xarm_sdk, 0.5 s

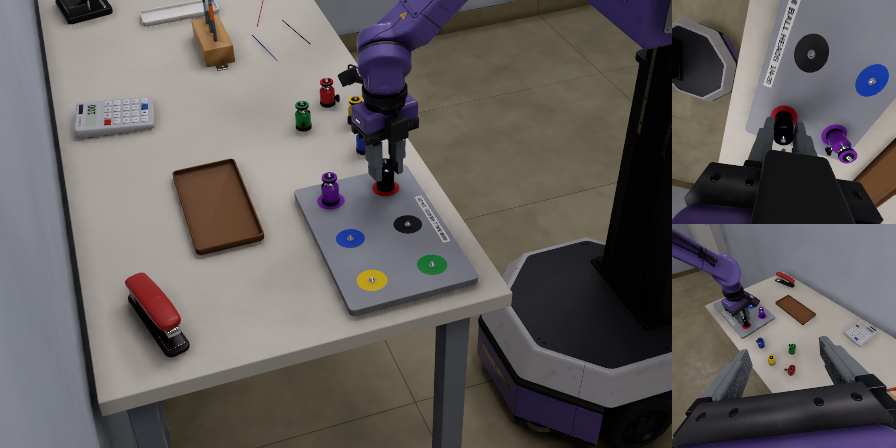R 510 -160 310, 58 59 -55, 79 -59 19, 94. L 581 168 56, 0 0 -100, 98 18 0, 29. Camera 982 1301 946, -20 -74 -64, -95 30 -5
right.set_servo_cartesian([509.8, -160.0, 309.8, 160.7, -54.0, 69.0])
right.set_gripper_position(850)
left.set_servo_cartesian([580.9, 167.9, 56.3, 179.9, -0.2, 100.5])
left.set_gripper_position(260)

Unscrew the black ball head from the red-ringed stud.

right.set_servo_cartesian([509.5, -160.2, 309.8, 160.7, -54.0, 69.0])
left.set_servo_cartesian([580.2, 166.8, 58.8, 180.1, 0.2, 36.7])
left.set_gripper_position(344)
